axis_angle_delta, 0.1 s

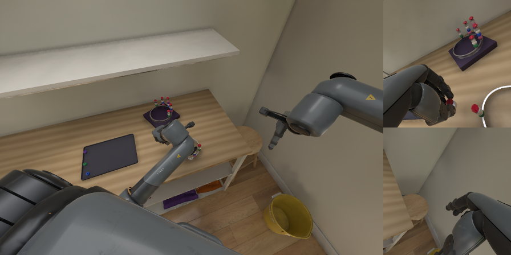R 520 -144 1074, 0 0 -100, 96 -28 0, 96, tips 17 -13 122, 29 106 123, 6 107 125, -18 107 121. L 443 287 901, 1 1 -100, -38 -92 -1, 7, tips 17 -36 123, 25 -62 124, 6 -56 124, -13 -42 57. Camera 121 27 1500, 58 23 -78, 36 -93 0

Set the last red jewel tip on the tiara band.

right position: 0.0 0.0 0.0
left position: 0.0 -5.9 1.3; rotation: -0.22 0.19 0.96 2.1; gripper: 0.0; thumb: 0.1 -1.0 -0.3; index: -0.1 0.7 -0.2; middle: 0.0 0.4 -0.2; ring: 0.0 -0.1 -0.1
